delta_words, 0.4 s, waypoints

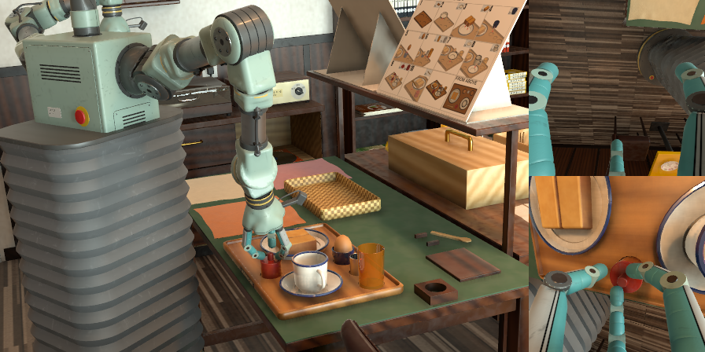R -26 634 1473, 9 92 38, -17 39 -90, 27, tips 0 -22 147, 19 11 147, -19 11 147. L -470 313 2230, 0 100 0, 79 0 -62, 142, tips 0 82 147, 71 -41 147, -71 -41 147. Base. Camera 702, -2 30 95, 100 6 0

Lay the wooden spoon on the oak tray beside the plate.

R right 7 up 41 away 2 tipnear 1 cw 1 tipleft 1 open 1t500500500i500500500m500500500 B500500500
